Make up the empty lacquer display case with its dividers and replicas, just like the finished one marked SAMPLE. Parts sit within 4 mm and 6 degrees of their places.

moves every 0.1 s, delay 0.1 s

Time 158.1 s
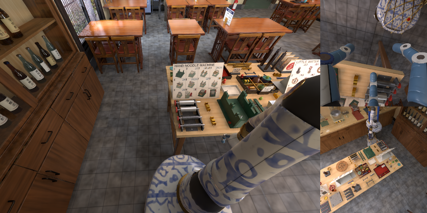C551 R593668313500600500403500523089t500448647i546526647m454526647e563537281

B503485501
B504480501
B505476500
B505473500
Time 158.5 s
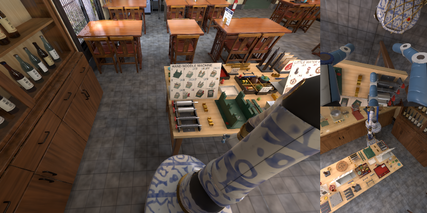C551 R593668313500600500403500523089t500448647i546526647m454526647e564537281

B506470501
B507467501
B508464500
B508460500
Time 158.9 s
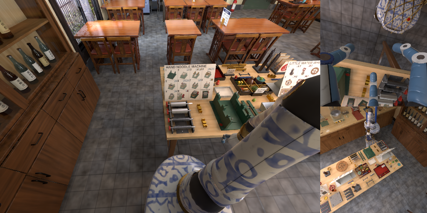C551 R593668312500600500403500523089t500448647i546526647m454526647e565537281

B508457501
B509455501
B510452501
B511450501
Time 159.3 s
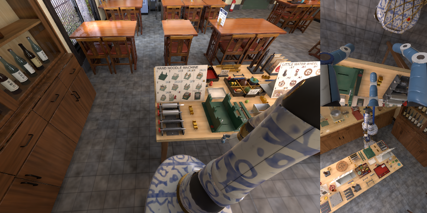C551 R593668313500600500403500523089t500448647i546526647m454526647e565537281

B511447501
B511445501
B512443501
B512442501
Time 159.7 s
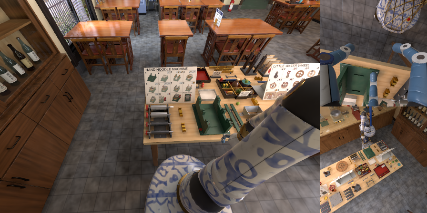C551 R593668313500600500403500523089t500448647i546526647m454526647e565537282

B512439501
B513438501
B513438501
B513437501
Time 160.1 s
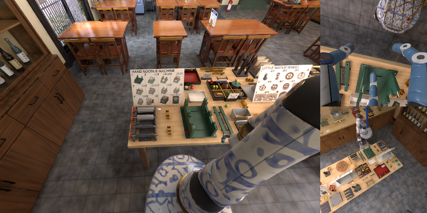C551 R593668313500600500403500523089t500448647i546526647m454526647e566537282

B513435501
B513435501
B514435501
B514436501
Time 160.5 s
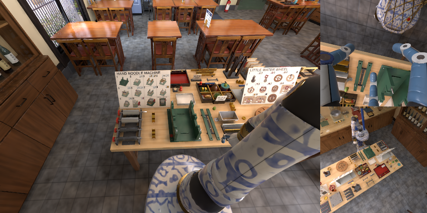C551 R593668313500600500403500523089t500448647i546526647m454526647e566537282

B513435502
B513435502
B513437501
B513438501
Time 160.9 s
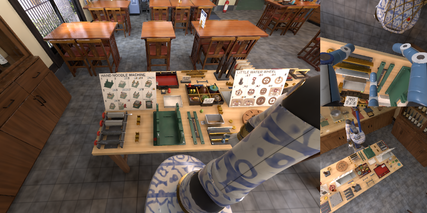C551 R593668313500600500403500523089t500448647i546526647m454526647e565537282

B513438501
B512439501
B512441501
B512443501
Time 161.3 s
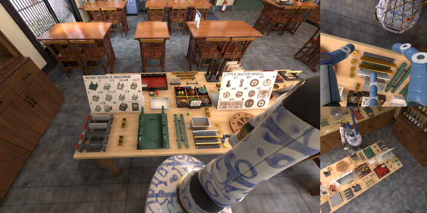C551 R593668312500600500403500523089t500448647i546526647m454526647e565537281

B511445501
B511447501
B511449501
B510451501
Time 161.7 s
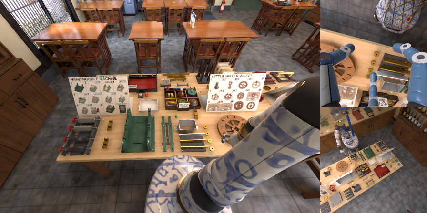C551 R593668313500600500403500523089t500448647i546526647m454526647e565537282

B509455501
B509457501
B508460500
B507463500
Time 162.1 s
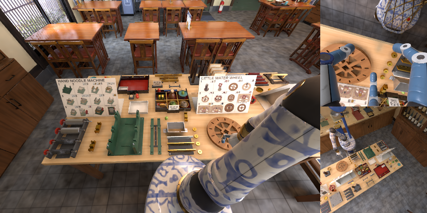C551 R593668312500600500403500523089t500448647i546526647m454526647e565537281

B507467501
B506470501
B506473500
B505476500
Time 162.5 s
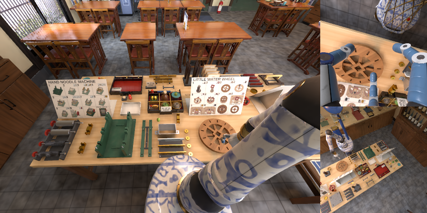C551 R593668312500600500403500523089t500448647i546526647m454526647e564537281

B504480500
B503484501
B502488501
B502491500
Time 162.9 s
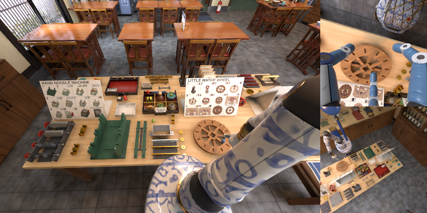C551 R593668312500600500403500523089t500448647i546526647m454526647e563537281

B501495500
hold
hold
hold
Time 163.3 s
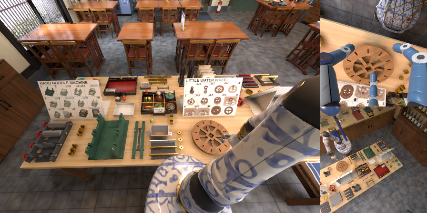C551 R593668313500600500403500523089t500448647i546526647m454526647e563537281

hold
R508500502
R517500505
R530500509
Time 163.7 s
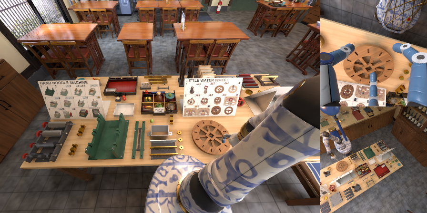C551 R595668313500600500403500523089t500448647i546526647m454526647e565538282

R541500513
R549500515
R555500517
R557501517
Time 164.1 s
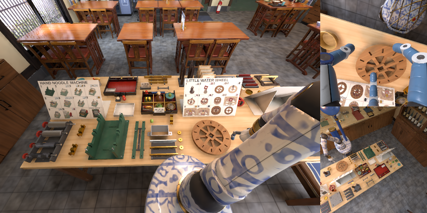C551 R614668319499600500403499523089t500448647i546526647m454526647e577544285

R555504516
R553509515
R550515515
R543524513
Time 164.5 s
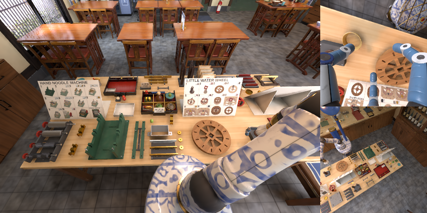C551 R638671327499600499403499523089t500448647i546526647m454526647e592557290

R535532511
R523538507
R512539504
R505531502
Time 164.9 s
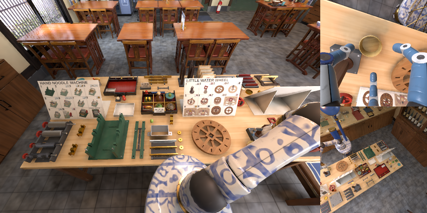C551 R651686331499600499403499523089t500448647i546526647m454526647e602572295

R501522501
R499511500
R499503500
hold
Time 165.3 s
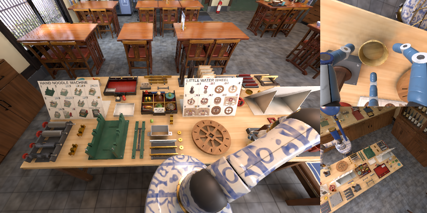C551 R652694331500600500403500523089t500448647i546526647m454526647e604576296

hold
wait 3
R501500499
hold
hold
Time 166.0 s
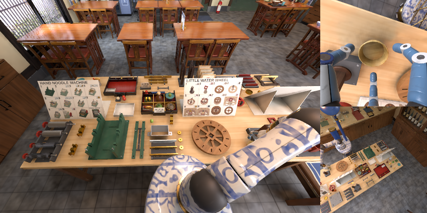C551 R652694331500600500403500523089t500448647i546526647m454526647e604576296

hold
R499506502
R499512504
R500514503
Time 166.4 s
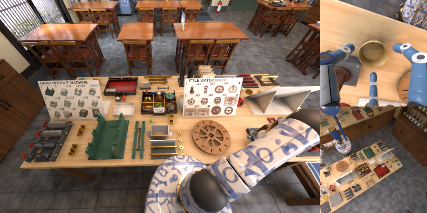C551 R652697332500600500403500523089t500448647i546526647m454526647e604578297

R500513501
R500508500
hold
hold
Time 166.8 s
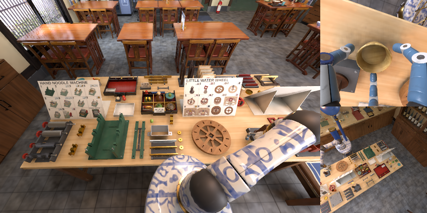C551 R652701332500600500403500523089t500448647i546526647m454526647e605580297

Rt500502500i498499500m502499500
Rt500508500i493496500m507496500
Rt500512500i490495500m510495500
Rt500512500i490495500m510494500
Rt500507500m507497500
Rt500503499i495497499m505498499
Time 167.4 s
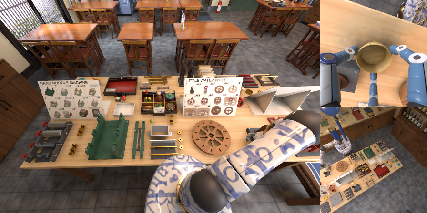C551 R652701332500600500403500523068t500459647i537522647m463521647e605580297

Rt500506498i491494498m509495498
Rt500509498i487492497m512493497
Rt500509498i488493497m511493497
hold
hold
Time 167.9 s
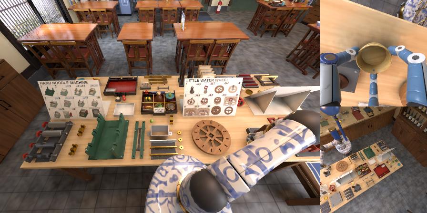C551 R652701332500600500403500523065t500460647i536521647m465520646e605580297

R500491500
R499479500
R499465500
R498453500
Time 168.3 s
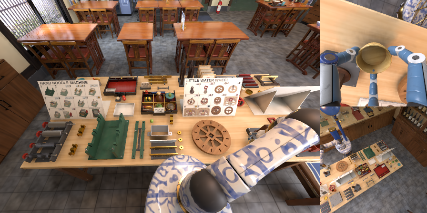C551 R652692332500600500403500523065t500460647i536520647m465520646e603574296

R492445497500498500500
R482445494500496500500
R465457488499493501500
R450471484499490501500
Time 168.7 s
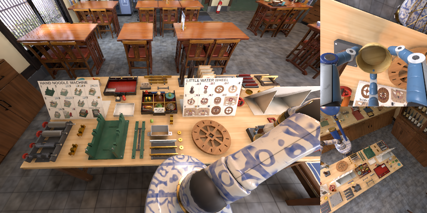C551 R643670329501600500401501517065t500460647i536520647m465520646e592557289

R442483482500488501500
R439491480500487501500
R439496480499487501500
R439499480499487502500
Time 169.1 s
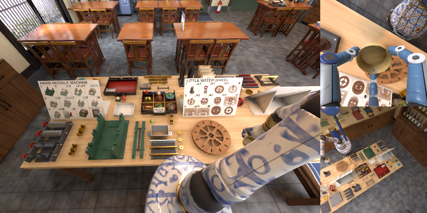C551 R617664321502600500400502498065t500460647i536520647m465520646e575542282

R443500481499488502500
R450500483499490501500
R462501488500492501500
R475501492500495502500
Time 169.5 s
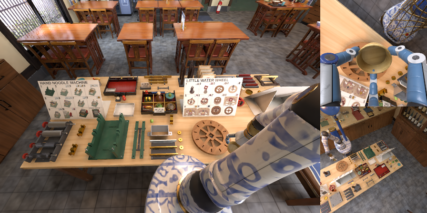C551 R596664313502600500402502482065t500460647i536520647m465520646e563536277

R488500496
R496500499500499501500
hold
hold
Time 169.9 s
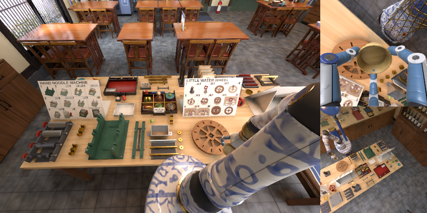C551 R593664312500600500402500480065t500460647i536520647m465520646e561535276

hold
B500501500
B499503500
B499506500
B499509500
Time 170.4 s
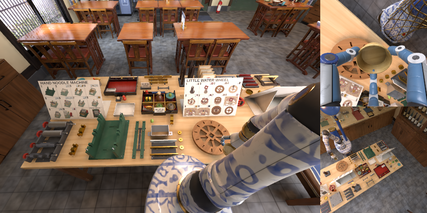C551 R593665312500600500402500480065t500460647i536520647m465520646e561535276

B498511500
B498513501
B498515501
B497518500
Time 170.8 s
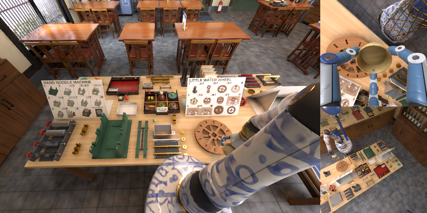C551 R593665312500600500402500480065t500460647i536520647m465520646e561535276

B496521501
Ri490492497 B496523501
B496525501
B496527501
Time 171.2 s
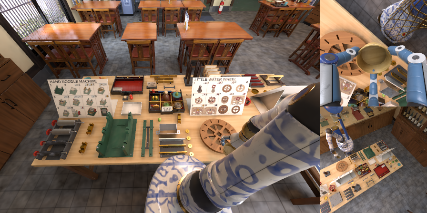C551 R593665312500600500402500480065t500460647i536520646m465520646e561535276

B496529501
B495531501
B494533501
B494535501
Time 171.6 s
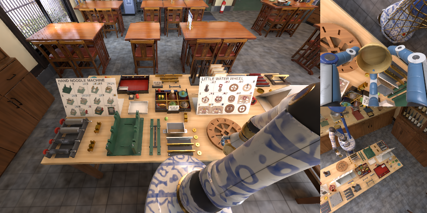C551 R593665312500600500402500480065t500460647i536520646m465520646e561535276

B494537501
Ri489494498m510494498 B494539501
B494540501
B493541501
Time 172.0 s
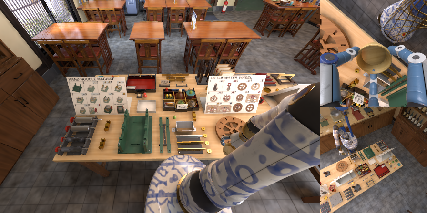C551 R593664312500600500402500480065t500460647i536520646m465520646e561535276

B493543501
B493545501
B492547502
B492548502
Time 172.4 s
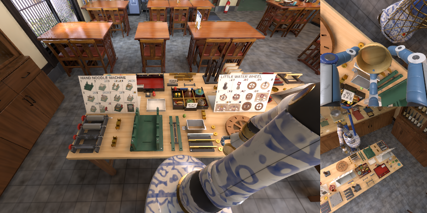C551 R593665312500600500402500480065t500460647i536520646m465520646e561535276

B492548501
B492549501
B492550502
B492551502
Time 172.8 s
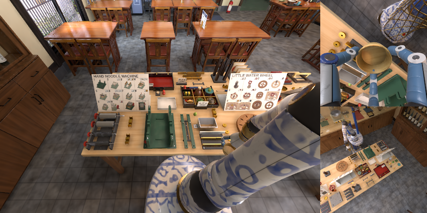C551 R593665312500600500402500480065t500460647i536520646m465520646e561535276

B492552502
B492553501
B491553501
B491553502
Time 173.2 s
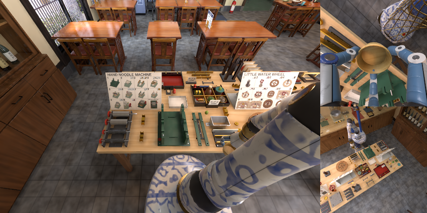C551 R593664312500600500402500480065t500460647i536520646m465520646e561535276

B491553502
B491553502
B492553502
B492553501
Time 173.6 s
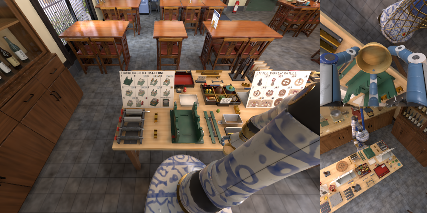C551 R593664312500600500402500480065t500460647i536520646m465520646e561535276

B491553501
B491553502
B492552502
B492552501
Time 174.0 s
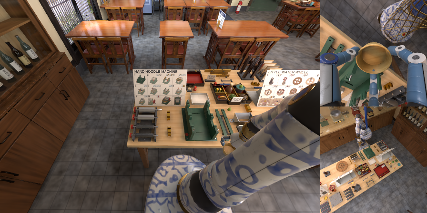C551 R593664312500600500402500480065t500460647i536520646m465520646e561535276

B492551501
B492550502
B492549502
B492547501
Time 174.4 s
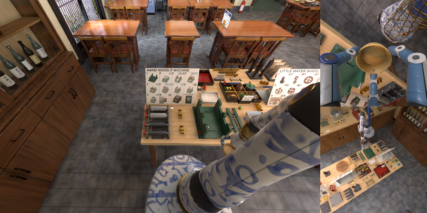C551 R593664312500600500402500480065t500460647i536520646m465520646e561535276

R501500500 B492547501
B492546502
Rm509493498 B493545502
B493543501
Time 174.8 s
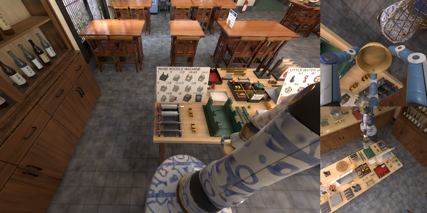C551 R593665312500600500402500480065t500460647i536520646m465520646e561535276

B493541501
B493540501
B494538501
B494537501
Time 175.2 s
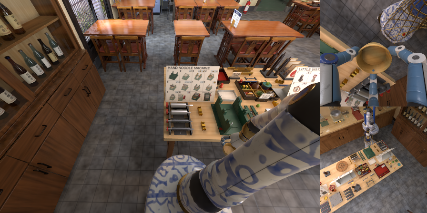C551 R593665312500600500402500480065t500460647i536520646m464520646e561535276

B495535501
B495533501
B495531501
B495529501
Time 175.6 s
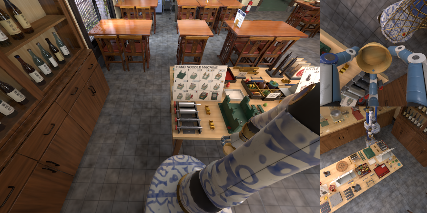C551 R593665312500600500402500480065t500460647i536520646m464519646e561535276

B496526501
B496524501
B496522501
B497520501
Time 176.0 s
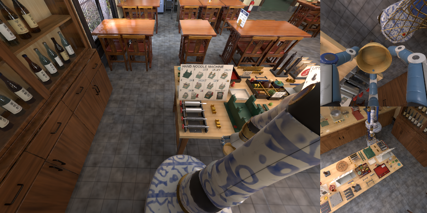C551 R593665312500600500402500480065t500460647i536520646m464519646e561535276

B497517500
B497515500
B498513500
B499510500
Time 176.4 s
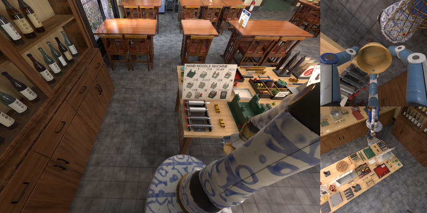C551 R593664312500600500402500480065t500460647i536520646m464519646e561535276

B499508501
B499505501
B499503500
B500502498
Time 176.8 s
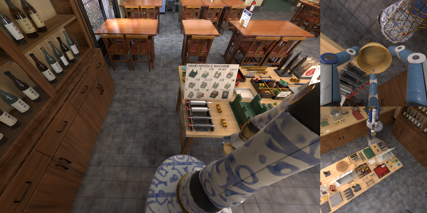C551 R593665312500600500402500480065t500460647i536520646m464519646e561535276

Ri490492497m510494498 B500504495
B500508489
B500512482
B501516476
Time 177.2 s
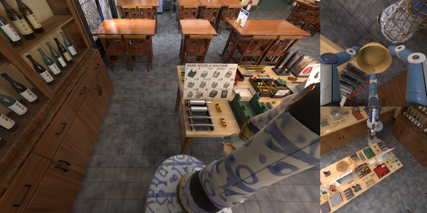C551 R593665312500600500402500480065t500460647i536520646m465520646e561535276

B501521470
B501525464
B501529458
B501532452
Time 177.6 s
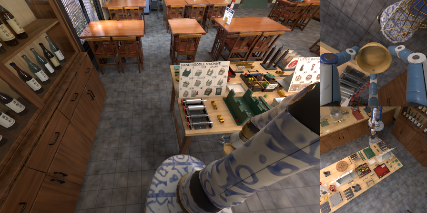C551 R593665312500600500402500480065t500460647i536520646m465520646e561535276

B502536447
B502540443
B502543439
B503545434
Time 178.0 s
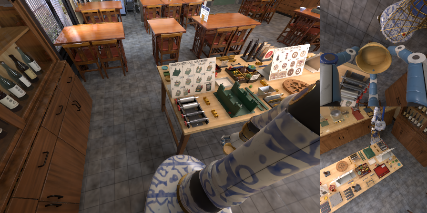C551 R593665312500600500402500480065t500460647i536520646m465520646e561535276

B503548430
B503550428
B504552425
B504553422
